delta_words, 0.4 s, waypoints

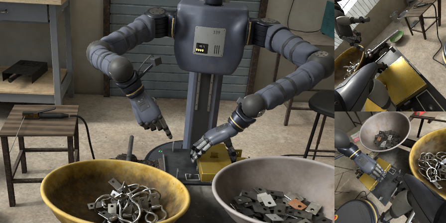R 20 537 1097, 40 71 58, 39 44 -81, 72, tips 15 -13 123, 16 106 123, 6 43 74, -10 40 66, -21 39 60. L 194 651 1081, 2 100 -3, 100 -2 0, 96, tips 15 20 119, 21 -113 120, 4 -114 121, -12 -114 118, -28 -112 97. Base. Camera 1296, 3 42 91, 100 -6 0

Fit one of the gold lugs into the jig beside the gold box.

R close 23t500514502i500481502m500500501r500500501l499500501 L up 16t500500500i500500500m500500500r500500500l500499499 B500500500
